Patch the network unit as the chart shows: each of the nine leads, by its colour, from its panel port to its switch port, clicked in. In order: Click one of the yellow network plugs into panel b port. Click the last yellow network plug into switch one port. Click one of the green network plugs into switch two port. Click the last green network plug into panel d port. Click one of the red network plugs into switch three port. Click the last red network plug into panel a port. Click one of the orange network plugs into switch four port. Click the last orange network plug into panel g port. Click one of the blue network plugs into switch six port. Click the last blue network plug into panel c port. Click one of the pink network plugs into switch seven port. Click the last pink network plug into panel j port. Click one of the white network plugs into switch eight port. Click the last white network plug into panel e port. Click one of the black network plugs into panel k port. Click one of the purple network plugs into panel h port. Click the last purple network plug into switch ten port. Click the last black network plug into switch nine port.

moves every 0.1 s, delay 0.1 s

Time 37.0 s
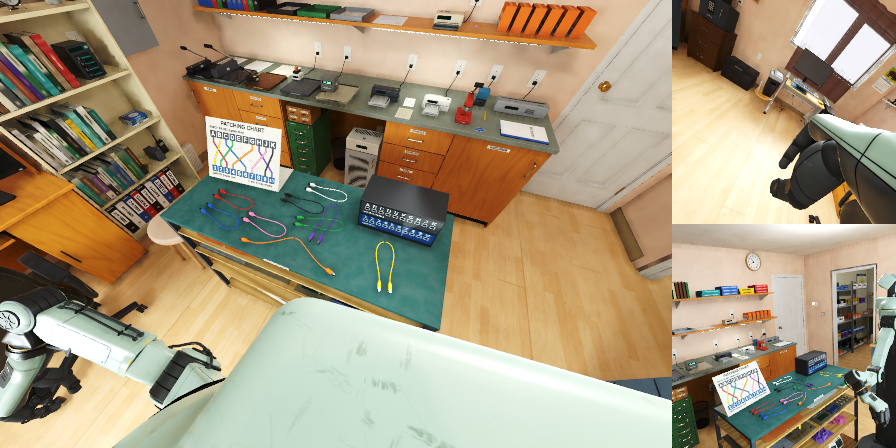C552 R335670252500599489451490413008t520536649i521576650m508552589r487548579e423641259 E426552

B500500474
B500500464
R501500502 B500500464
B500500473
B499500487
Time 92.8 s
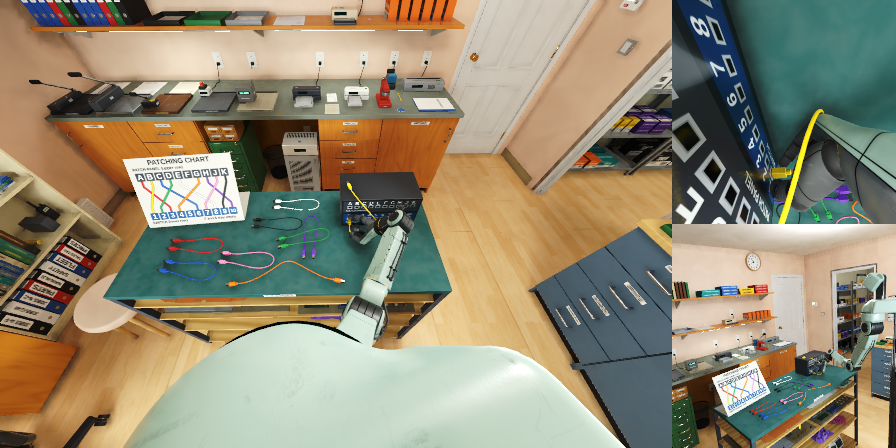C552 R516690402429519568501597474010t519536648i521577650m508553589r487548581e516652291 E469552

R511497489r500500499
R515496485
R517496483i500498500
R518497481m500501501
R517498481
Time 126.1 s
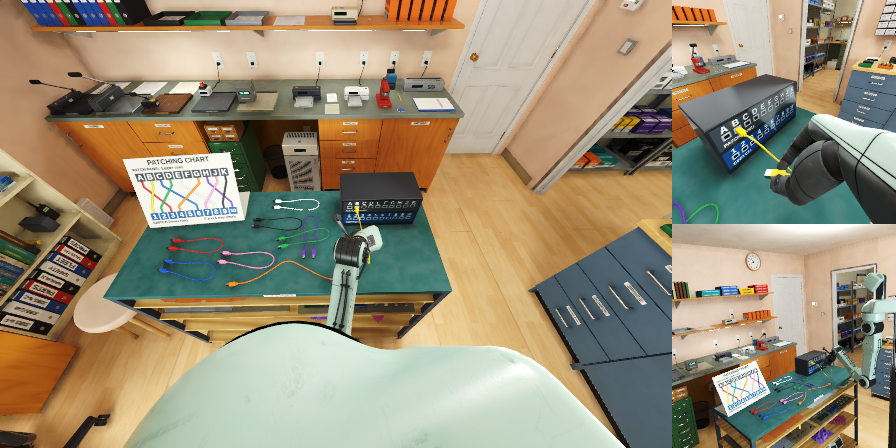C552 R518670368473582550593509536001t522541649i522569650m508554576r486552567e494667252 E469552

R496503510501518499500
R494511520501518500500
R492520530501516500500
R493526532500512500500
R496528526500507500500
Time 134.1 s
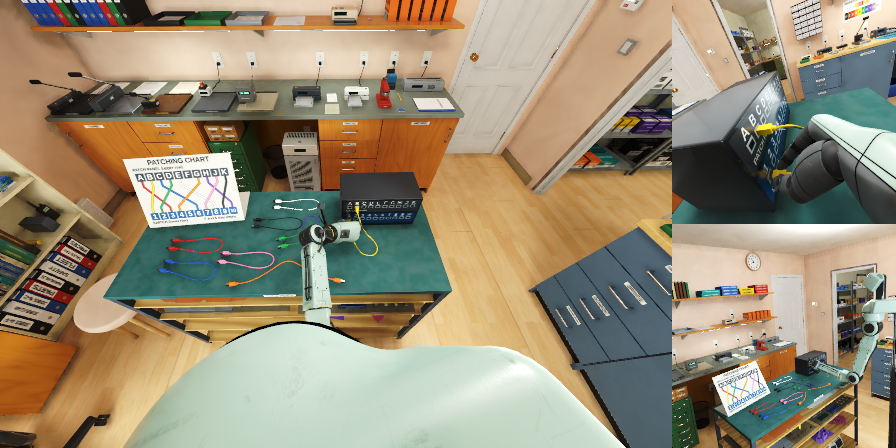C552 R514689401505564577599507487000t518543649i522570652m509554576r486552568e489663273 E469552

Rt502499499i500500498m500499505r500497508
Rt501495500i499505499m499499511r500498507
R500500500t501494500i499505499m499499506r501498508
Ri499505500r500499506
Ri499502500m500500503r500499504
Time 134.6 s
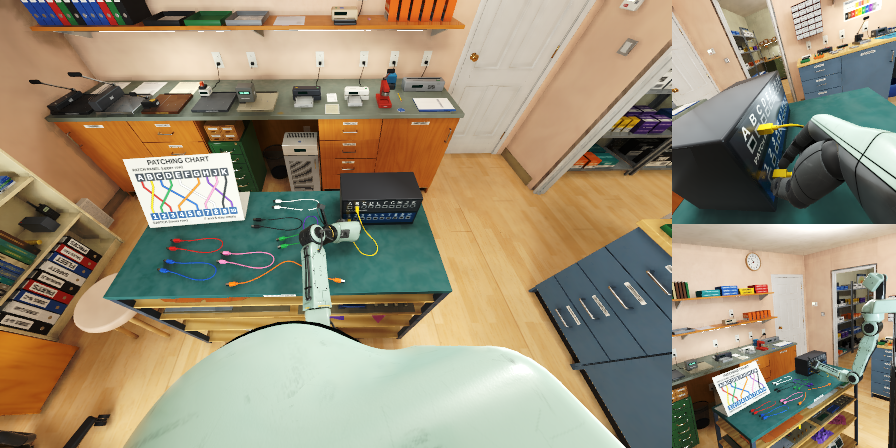C552 R513689401505564577599507487007t519537649i521575650m508553585r487549577e489662273 E469552

Rm500500503
hold
Rm500500503
hold
R500500500499500500500
R500500500497499499500
R500499499496497498500
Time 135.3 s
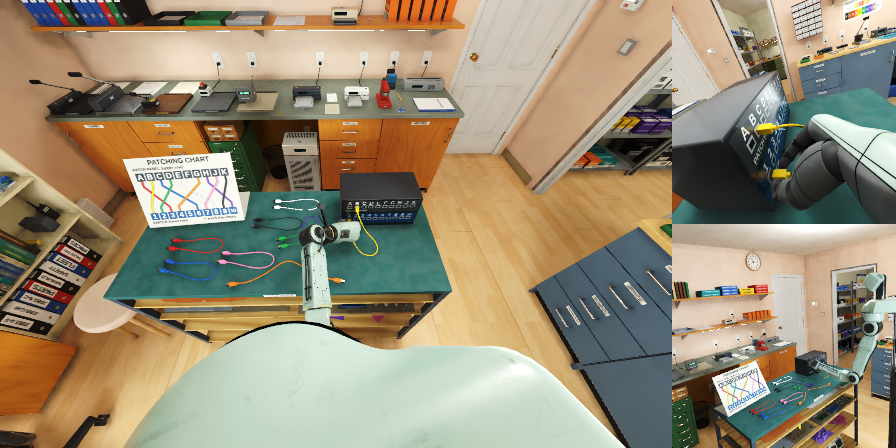C552 R514690401505564577599507487009t519536649i521576650m508552590r486548580e489662273 E469552

R501499499495497497500
R501500499494497497500
R501500499494497498500
R500500499495497498500
R500500499497498498500
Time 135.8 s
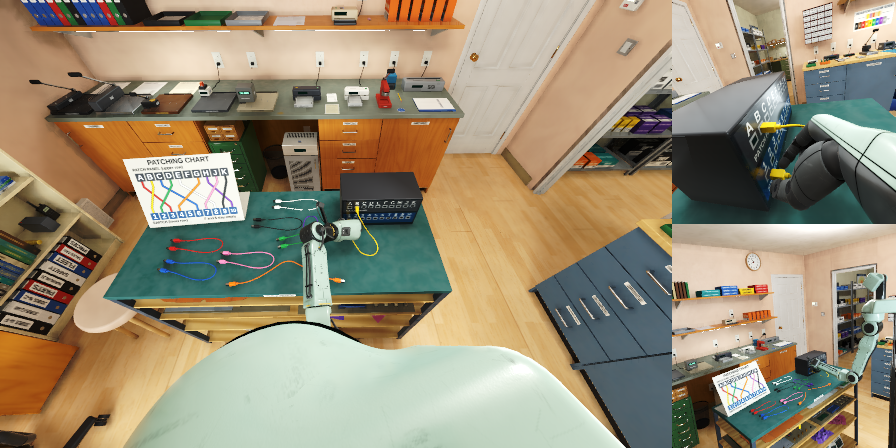C552 R514690400504571570600502492009t519536649i521576650m508552590r486548580e490662275 E469552

hold
R500500500
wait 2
Rt500503500i500497500
Rt500505500i500495500
Rt500505500i501495500
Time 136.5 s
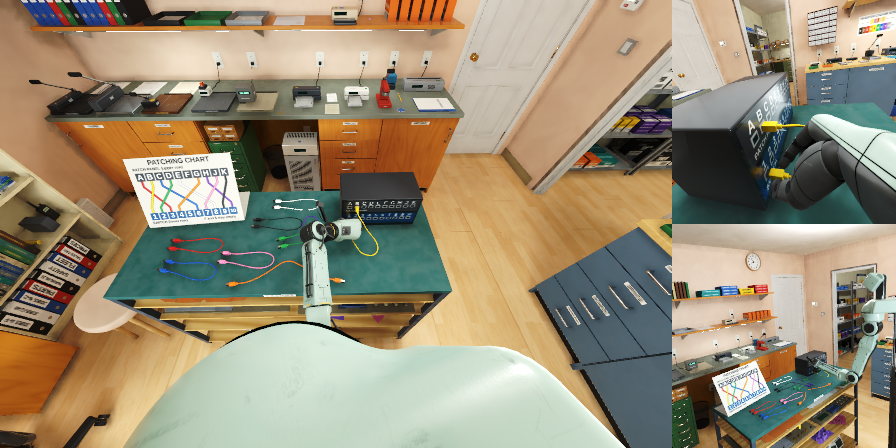C552 R514690400504573568600500494008t519537649i521576650m508552590r486548580e490662275 E469552

Rt500504500i501495500
Rt500504500i501495500
Rt501506498i501493498m500500499
Rt502520493i503480492m500500497r500501497
Rt504532487i506469486m500499496r500500496
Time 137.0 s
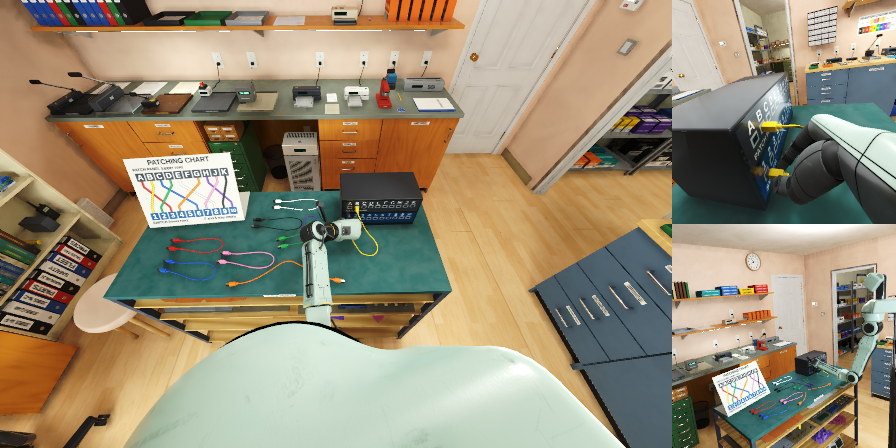C552 R514690400504573568600500494001t519541649i522570651m508552590r486548580e490662275 E469552

Rt504535485i506467484m500500496
Rm500500496r500500497
Rm500500496r500500497
Rm500500496r500500497
Rm500500496r500501497
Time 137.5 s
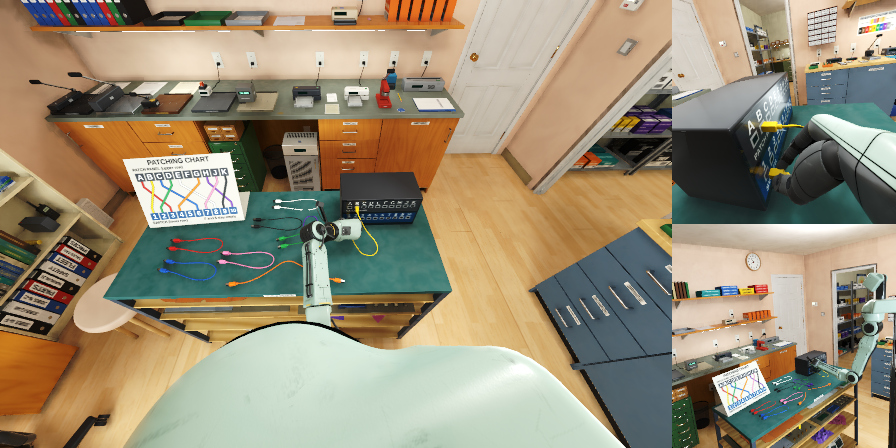C552 R514690400504573568600500494000t519543648i523569650m508552583r486549574e489662275 E469552

R499500501500501500500i505467484m500500496r500501497
R498500503500503500500
R498500505500504500500m500501497r500501497
R497500507500505500500
R497500509498505500500
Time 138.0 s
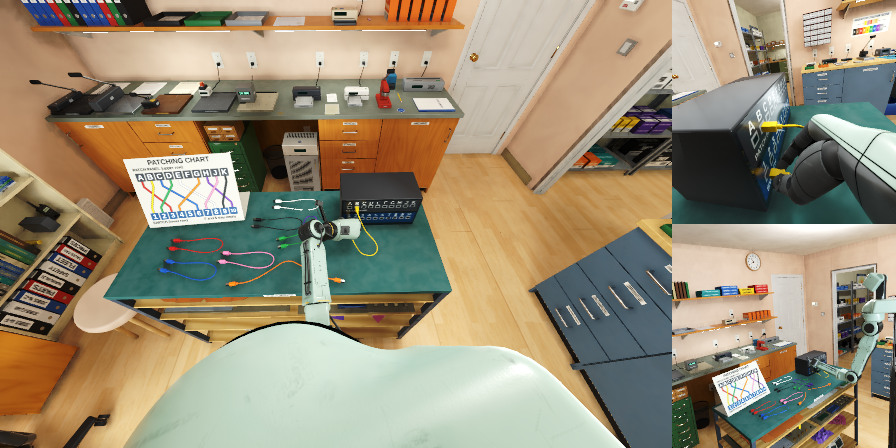C552 R514690401507573568599500490000t518544648i522569650m508553578r486550570e489661277 E469552

R498498511494505500500m500501499r500502499
R497499512496505500500
R497502510502504500500
R497505508507502500500
R498506507509500499500
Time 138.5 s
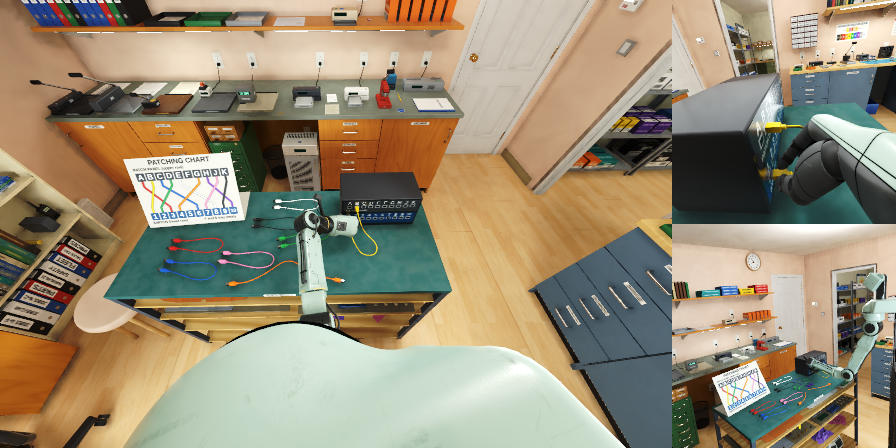C552 R513689403514575564598500479000t513546647i522571651m508554576r486552568e487658285 E469552

R498505508
R499502509498500500500
R499500510493500501500
R499499510492500501500
R498500509
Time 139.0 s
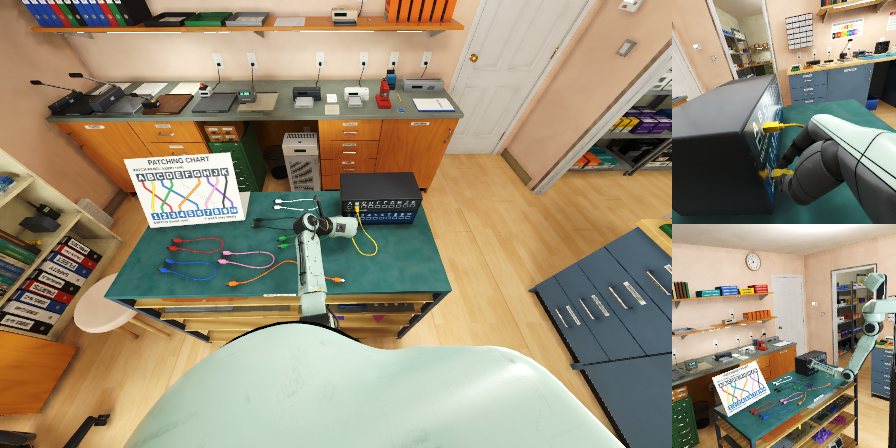C552 R513690403515574566597500478000t513547646i522571651m508554576r486552568e487658285 E469552

R498503508503499499500
R498505506507498499500
R499506506509498499500
R500505507t510529488
R499502508498499500500
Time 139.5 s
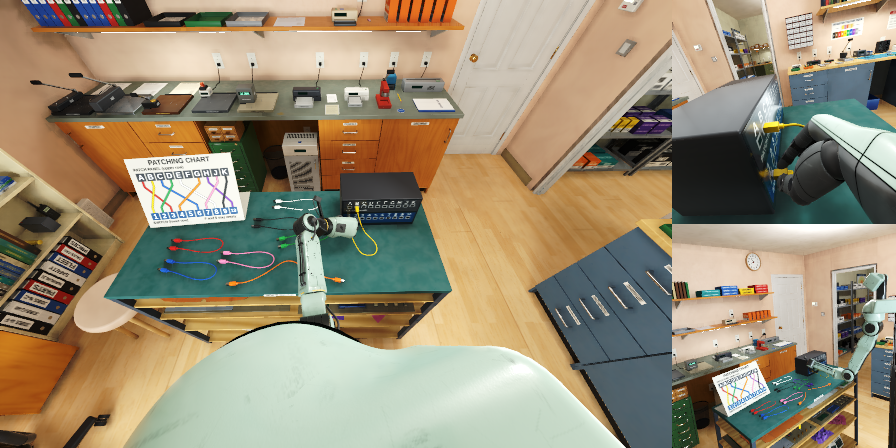C552 R513690403515571569598500478000t513547646i522571651m508554576r486552568e487659283 E469552

R498501509495500500500
R498502508497500500500
hold
hold
hold
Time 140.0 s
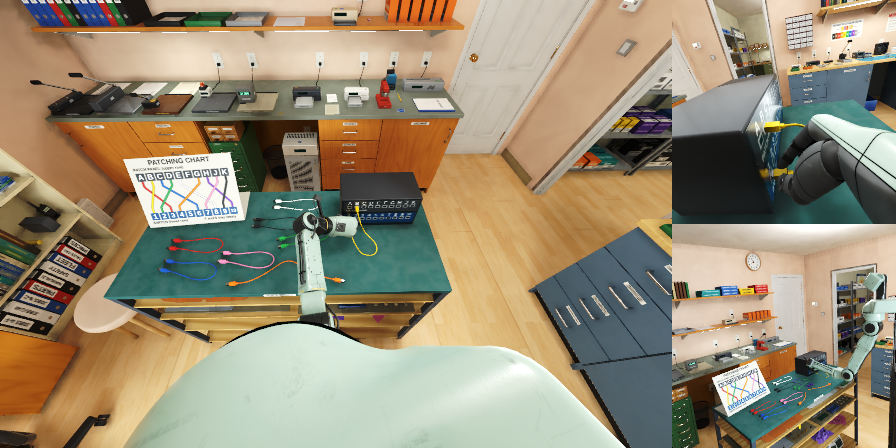C552 R513690403516573566597500477000t513547646i522572651m508554576r486552568e487658285 E469552

R499503507501500500500
R498504507503501500500
R498504507504500499500
R499503507501500499500
R500501508496501500500
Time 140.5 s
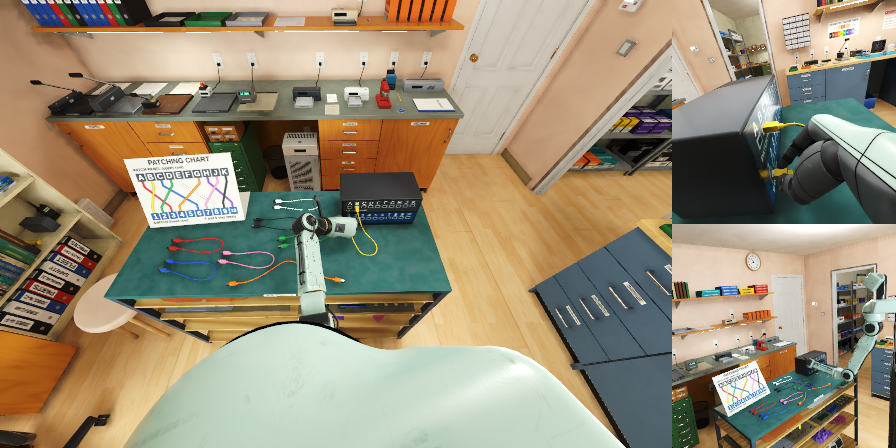C552 R513690403517571568597500476000t513548646i522572651m508554576r486552568e486659284 E469552

R499500509492502501500
R498499509491502502500
R498501507499500501500
R498505505507499498500
R499506503511499497500
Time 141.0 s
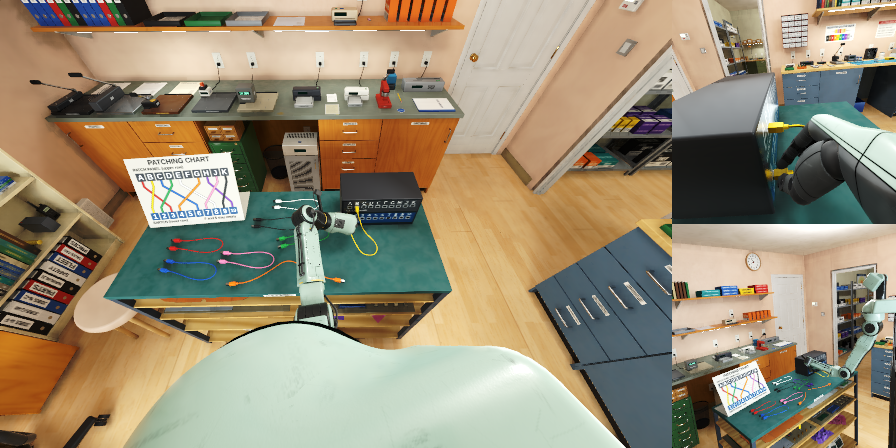C552 R513689403518577562596500473000t512548646i522572651m508554576r486552568e486656289 E469552

R500507503510498498500
R500504504502499500500
R499501506494500501500
R499501506494500501500
hold
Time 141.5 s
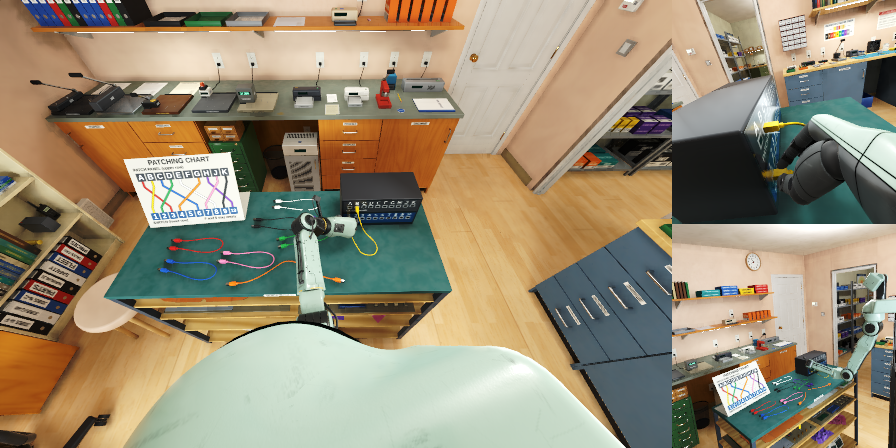C552 R513690404519572567596500473000t513548646i522571651m508554576r486552568e486658286 E469552

hold
R499502506
R500503506
R500503506501499500500
R499504505503499499500
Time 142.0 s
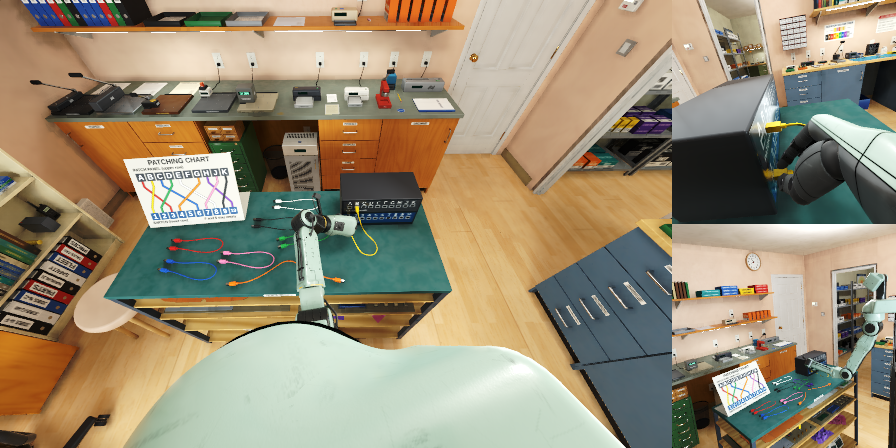C552 R513690404519573566596500473000t512548646i522571651m508554576r486552568e486657287 E469552

R500503506501499500500
R500502507497499501500
R500501507495500501500
R499500507494500501500
R499502506499499500500
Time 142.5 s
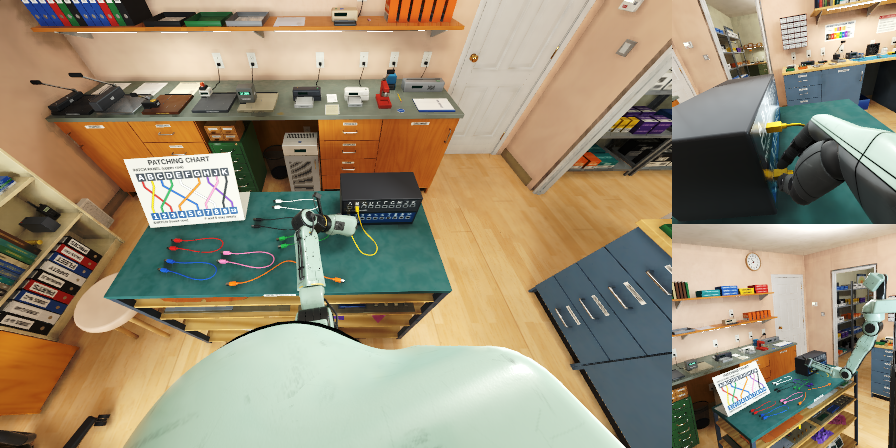C552 R513689404518574564596500473000t512548646i522571651m508554576r486552568e486657288 E469552

R499504505505499499500
R500505505507499498500
R500506505507499498500
R500504506502499500500
R500502507496499501500
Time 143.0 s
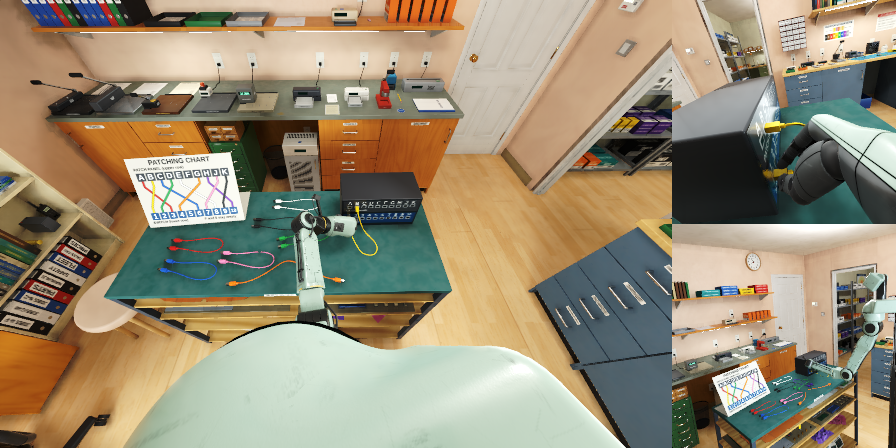C552 R513690404519570569596500473000t512548646i522571651m508554576r486552568e486658286 E469552

R500502507496499501500
hold
hold
R500502503500496500500
R501502500500493500500
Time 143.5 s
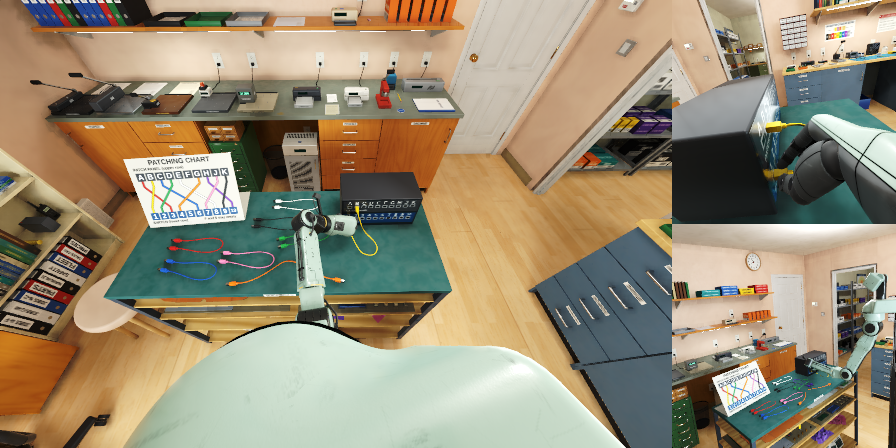C552 R513689404518573566596500473000t512548646i522571651m508554576r486552568e486657287 E469552

R502501498500491500500
R502500497500491500500
R500500497
hold
hold
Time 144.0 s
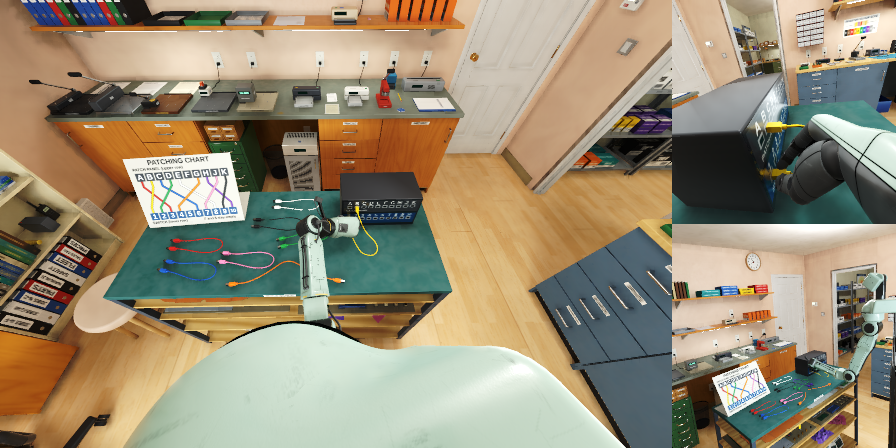C552 R513689402510573568599501485000t515546647i522571651m508554576r486552568e488660280 E469552

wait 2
Rt508528488i505468485m500500501r500499501
Rt506514495i502482493m500501504r500498505
Rt505497500i499499498m500497508r500499507
Rt504491501i498505499m500498511r500497509
Rt504492501i499506500r500498507
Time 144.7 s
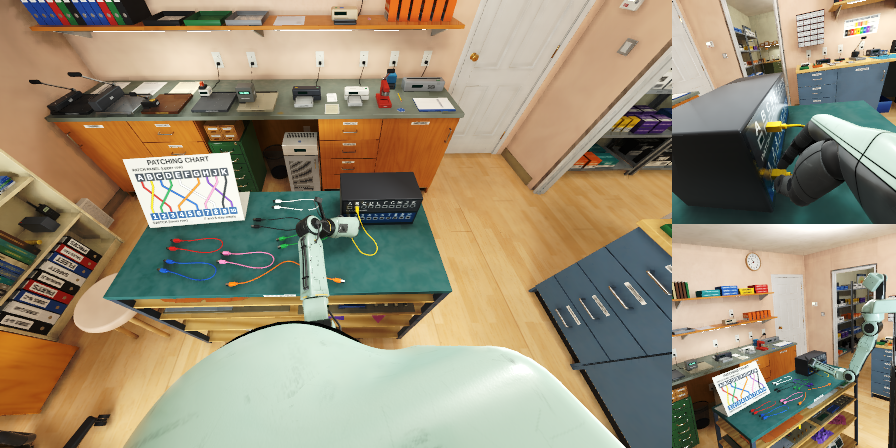C552 R513690402510573568599500485001t517542648i522571650m508552582r486550574e488660280 E469552

Rt502494501i499505500m500501505
Rt501498500i500502500r500500502
hold
Rt499501500i500499500
hold
R500498498
R500494494
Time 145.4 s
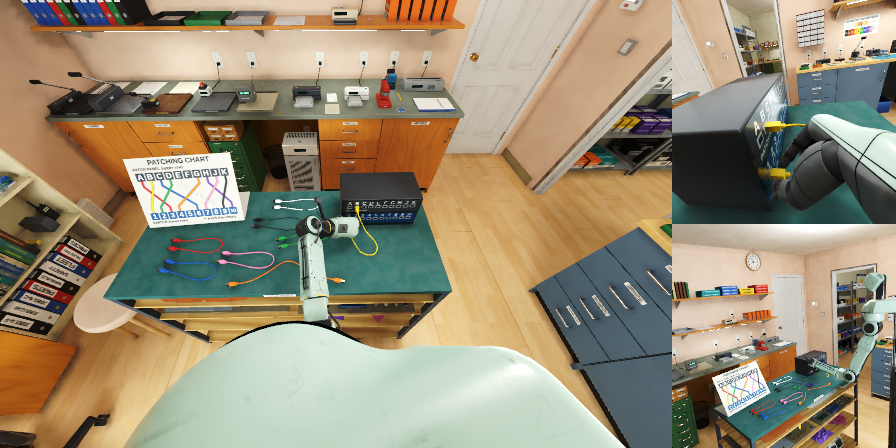C552 R513689402510573568599500485009t519536649i521576650m508553589r486548580e488660280 E469552

R499489489
R498484486
R497483484
R498483484
R498485487
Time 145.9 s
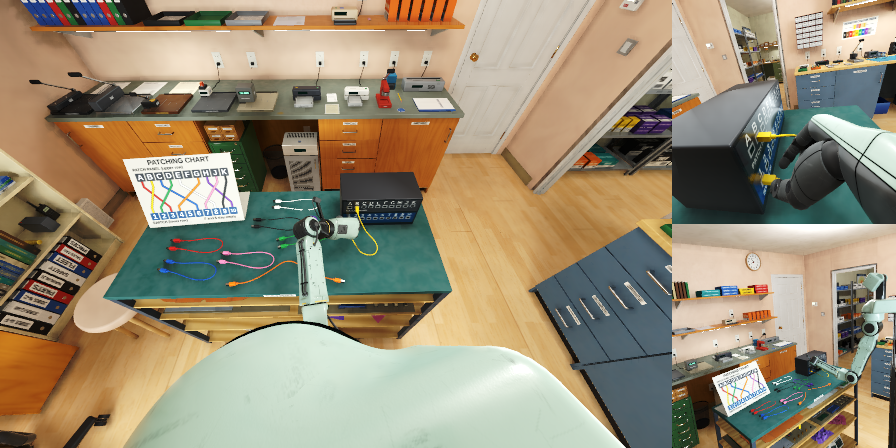C552 R512683396510573568599500485009t519537649i521576650m508553589r486548580e488662275 E469552

R498489490
R499493494
hold
hold
hold
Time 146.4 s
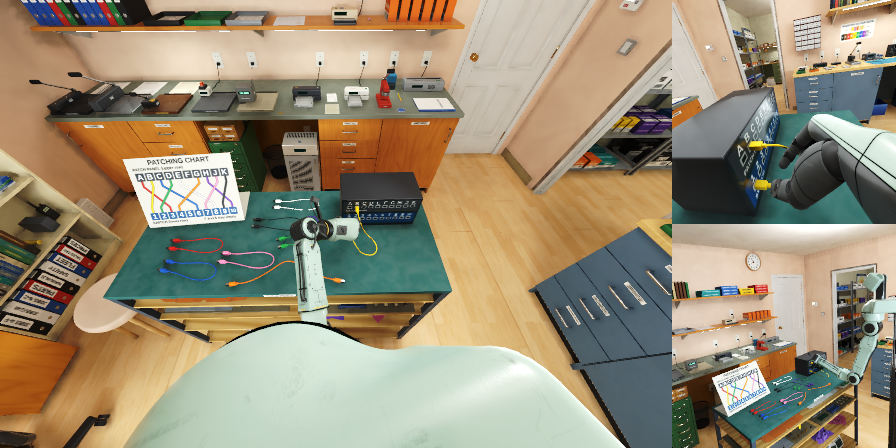C552 R512678391510573568599500485009t519537649i521576650m508553589r486548580e488663272 E469552

R500497499499497501500
R500494498499495503500
R500492497498492504500
R499490496498490505500
R498488496498488507500
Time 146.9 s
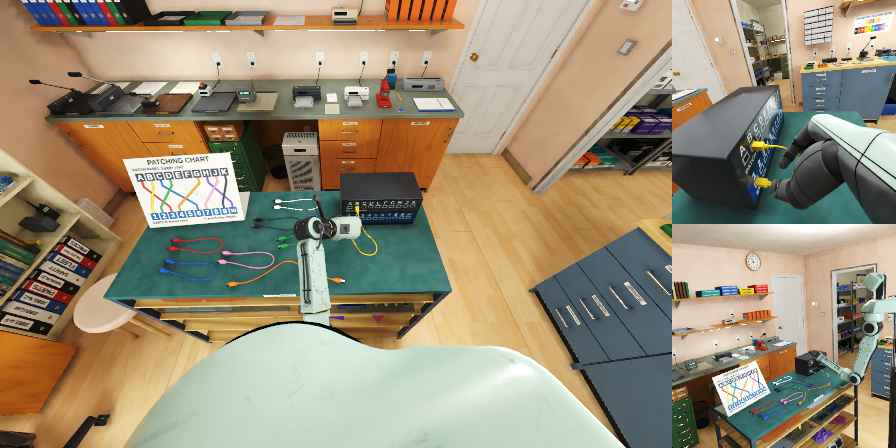C552 R511675390500575566600505495009t519537649i521576650m508553589r486548580e489663271 E469552

R497486498498486508500
R496487499498485509500
R495488500498485509500
R493488501498485509500
R492489502498485509500
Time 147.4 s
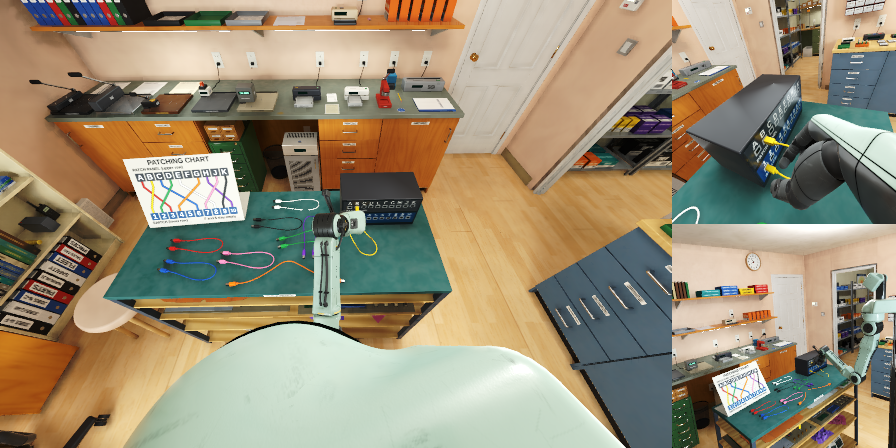C552 R507668389471575559596521521009t519537649i521576650m508553589r486548580e493664270 E469552

R492491502498485508500
R491492502499484508500
R489492500499483507500
R488493498500483506500
R485496496501483504500
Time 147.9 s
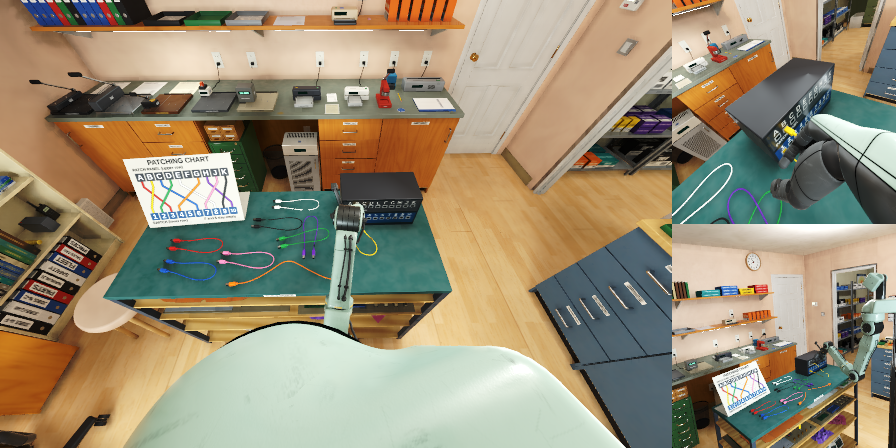C552 R501663389444570544581534548009t519537649i521576650m508553589r486548580e497662274 E469552

R483498494502483503500
R480501493502483502500
R478504493502483500500
R476508495503483499500
R475511498504483500500
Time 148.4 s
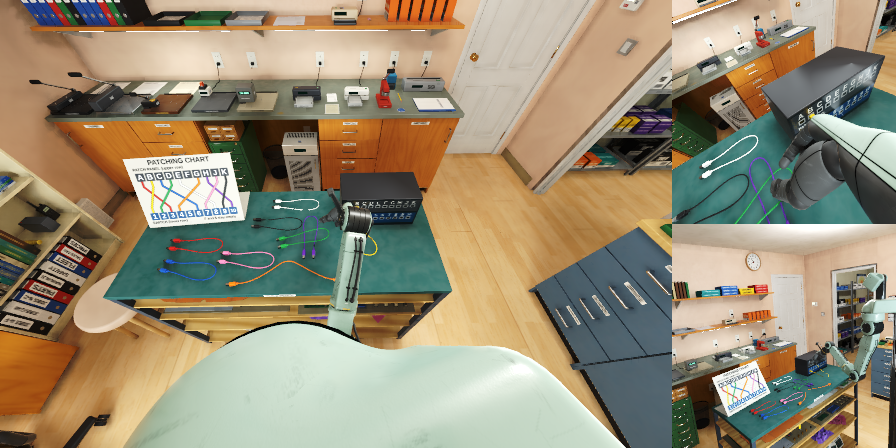C552 R489663385431567526560534572009t519537649i521576650m508553589r486548580e499662274 E469552

R475513500505483500500
R475515503505483499500
R476516505505483499500
R477517506505483500500
R479517505506484500500
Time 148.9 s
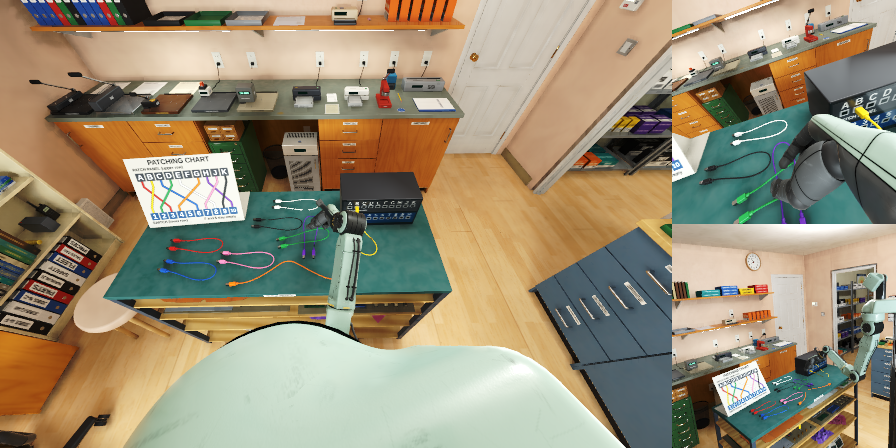C552 R475671385426567507533526591009t519537649i521576650m508553589r486548580e498662273 E469552

R480516503506484500500
R482515501506484500500
R484514499507484499500
R486513496507484499500
R488512495507485499500
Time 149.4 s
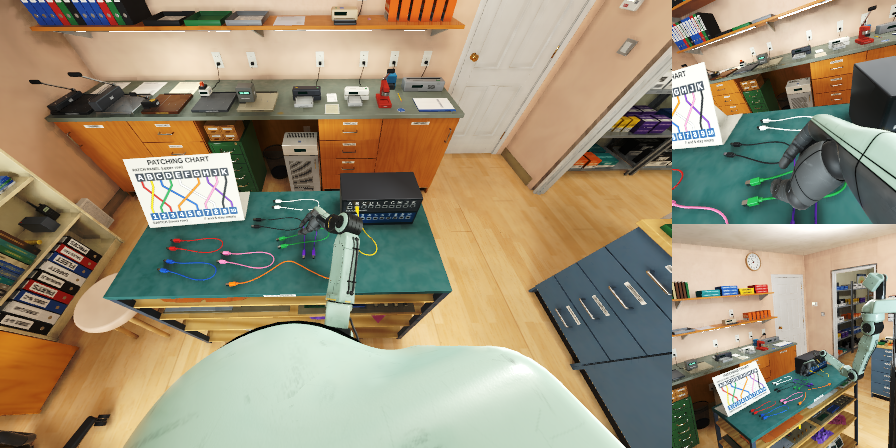C552 R465680385427568492502515599009t519537649i521576650m508553589r486548580e498661277 E469552

R489512495507485499500
R489512495506485499500
R491510496505487500500
R493508498504490500500
R495507499503492500500
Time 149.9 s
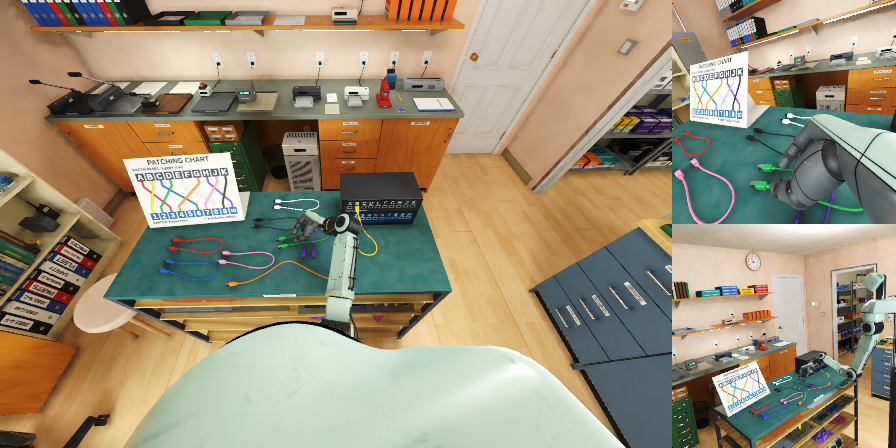C552 R459686382432570480475503597009t519537649i521576650m508553589r486548580e498660280 E469552

R496505499503494500500
R497502499
hold
R500500500
hold
R500501500t500498500i499502500
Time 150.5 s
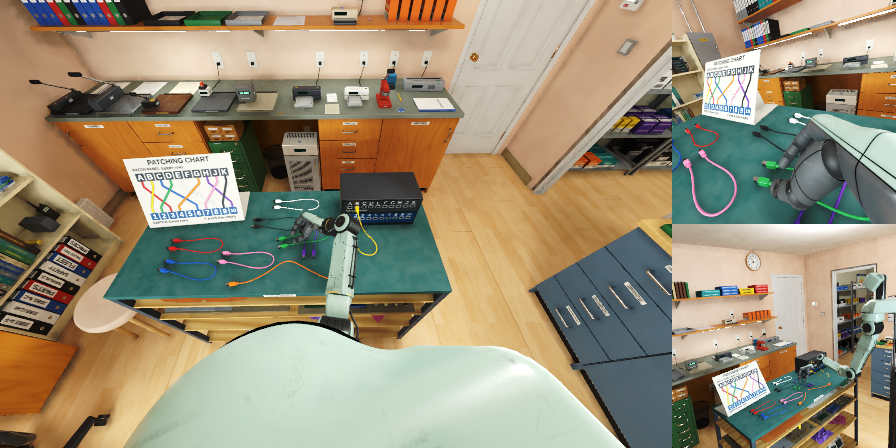C552 R458688382433571478469500595009t519537649i521576650m508553589r486548580e498659282 E469552

R495504500
R489508499i500502500
R484512498
R482515498500501500500
R483518497
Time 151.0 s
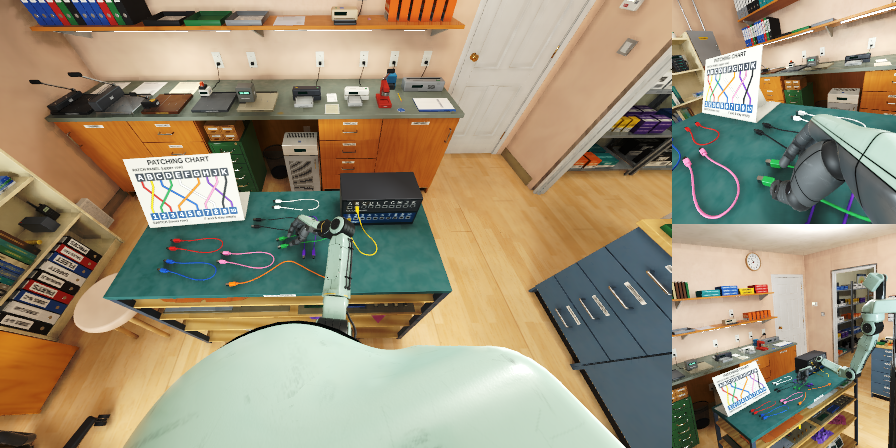C552 R452692381433571478469500595012t519535649i521578650m508553589r486548580e497660281 E469552

R485519497500501501500
R489516497
R494512498
R498507499
hold
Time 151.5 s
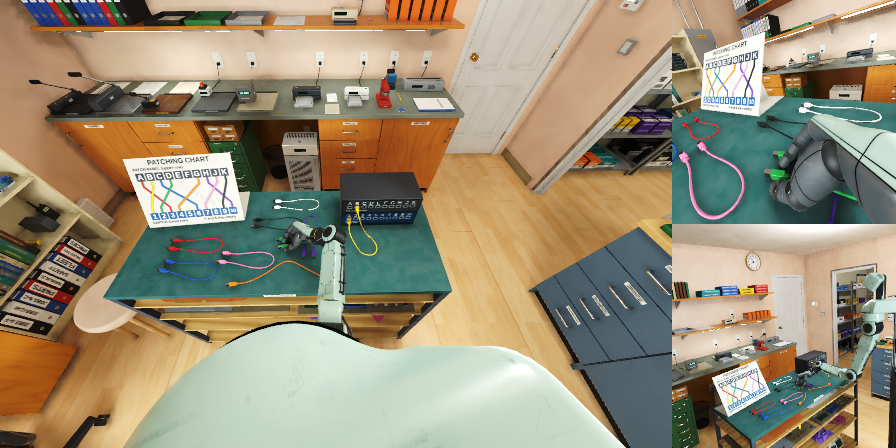C552 R446700380432570478470500595011t520535649i521578650m508553589r486548580e494661279 E469552

hold
R499501500
Rt499501500
Rt499505500i500497500
hold
Ri500496500
Rt498504500i500496500
